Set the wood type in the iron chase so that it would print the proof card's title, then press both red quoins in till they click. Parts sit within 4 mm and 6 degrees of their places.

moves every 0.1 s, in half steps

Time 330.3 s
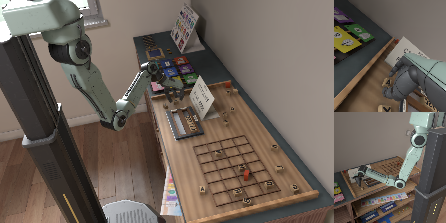C536 R493730594500600500598500520022t520526648i520584650m508552589r487548580e421694512

Rt500503500i501495500
Rt500503500i501495500
Rt500503500i501495500
Rt500503500i500495500
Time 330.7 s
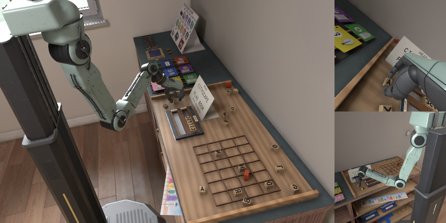C536 R493730594500600500598500520016t520530648i521578650m508552589r487548580e421694511

Rt500503500i500495500
Rt500503500i500495500
Rt500501500i500498499
Rt500505499i501495498m500500499r500501498
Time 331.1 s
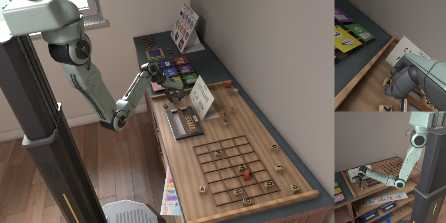C536 R493730594500600500598500520013t520531649i521575650m508552589r487548580e421694511

R500502500t500510498i501491497m500500496r500500496
Rt501511497i502490497
Rt501511497i502489497m500500496r500500496
Rt501511498m500500496r500500497
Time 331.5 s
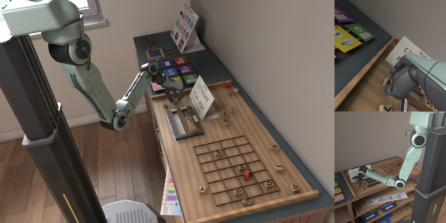C536 R493730594500600500598500520012t520532648i521574650m508552585r487548576e421694511

R501492496t501510498m500500496r500500497
R501478492m500500496r500501497
R510464473
R522454443m500500496r500501497
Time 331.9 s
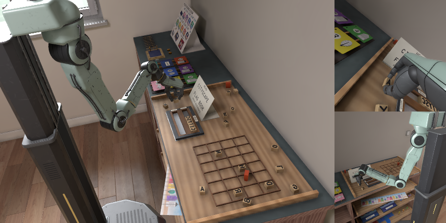C536 R494726591500600500598499520012t520532648i521574650m508552581r487549572e421694510

R530458416
R534472404m500500497r500501497
R536488403498502500500m500501498
R536500403
